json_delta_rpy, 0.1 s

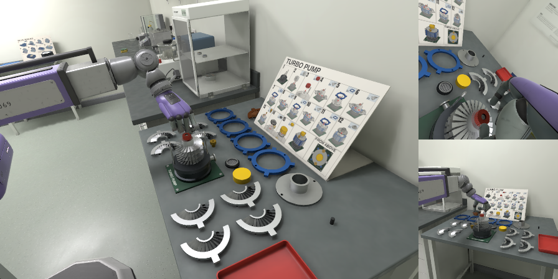R 639 -192 158, 1 0 -100, 18 -98 0, 17, tips 16 22 106, 17 72 104, 6 36 86, -8 31 78, -18 32 69. Base. Camera 401 -760 516, 41 73 -54, 83 -54 -11

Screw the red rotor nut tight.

{"arm": {"position": {"x": 0.0, "y": 0.0, "z": -1.7}, "grip": 0.19, "index": {"index_x": -0.7, "index_y": 2.0, "index_z": 0.3}, "middle": {"middle_x": -1.0, "middle_y": 0.7, "middle_z": 0.0}}}
